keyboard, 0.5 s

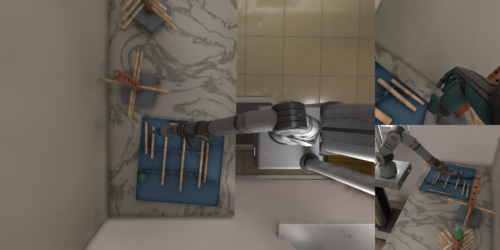R -90 958 -66, -38 92 -9, -92 -37 13, 10, tips 15 23 90, 15 56 92, 5 37 62. Base. Camera 1106, 3 100 -3, 100 -3 0

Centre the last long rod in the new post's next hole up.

> d74 f59 s42 k8 q3 l9
